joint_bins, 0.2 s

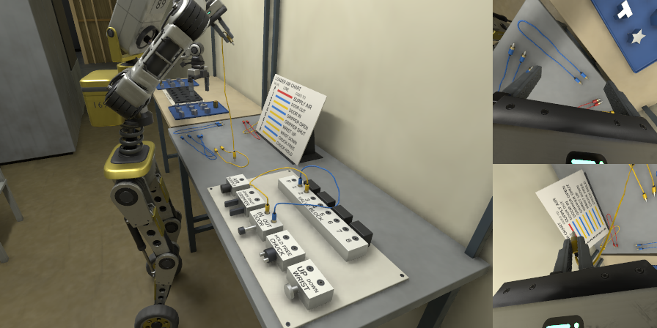R joints 135 7 -77 89 96 -101 -1, 384 46 1369, 62 4 -78, -78 9 -62, 11. L joints 108 106 -95 125 93 -103 -21, 260 440 1067, 0 0 -100, 64 77 0, 110. Torso joints 476. Base. Camera 282 -1122 1491, 12 86 -49, 99 -14 0

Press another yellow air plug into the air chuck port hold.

137 126 137 100 134 129 126 0 128 128 128 128 128 128 128 255 127 128 128 128
